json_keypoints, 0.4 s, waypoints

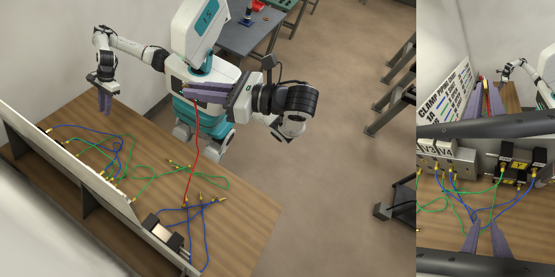R 401 -298 241, 36 -1 -93, 0 -100 1, 26. L 420 201 692, 16 -94 -31, -98 -17 0, 15. Base. Camera 767 444 1095, -51 -26 -82, -56 83 9
{"right": {"points": [357.8, -297.5, 352.7, 400.7, -275.6, 240.4, 400.7, -321.2, 240.8]}, "left": {"points": [400.1, 313.2, 729.3, 402.6, 197.9, 691.8, 436.6, 203.9, 691.7]}, "base": [0.0, 0.0, 0.000]}

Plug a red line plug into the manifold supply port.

{"right": {"points": [357.7, -297.5, 352.9, 400.6, -275.6, 240.7, 400.6, -321.2, 241.0]}, "left": {"points": [400.0, 313.4, 729.4, 409.6, 199.4, 691.9, 429.4, 202.9, 691.8]}, "base": [0.2, 0.0, 0.000]}
